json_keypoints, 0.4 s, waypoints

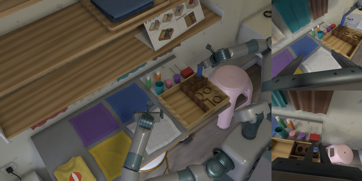R 591 -274 183, 60 -7 -80, -11 -99 0, 22. L 532 243 230, 51 -50 -70, -70 -71 0, 128. Base. Camera -200 830 1588, 52 -36 -78, -66 -75 -8
{"right": {"points": [518.9, -266.0, 278.4, 593.2, -253.7, 182.7, 588.4, -295.0, 182.7]}, "left": {"points": [469.9, 303.8, 313.4, 479.7, 190.6, 229.9, 583.3, 296.4, 230.0]}, "base": [0.0, 0.0, 0.000]}

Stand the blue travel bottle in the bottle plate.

{"right": {"points": [515.3, -265.5, 270.1, 589.5, -255.2, 174.5, 585.1, -292.6, 174.5]}, "left": {"points": [470.3, 303.8, 313.4, 480.0, 190.7, 229.9, 583.6, 296.4, 229.9]}, "base": [-0.1, 0.0, 0.000]}
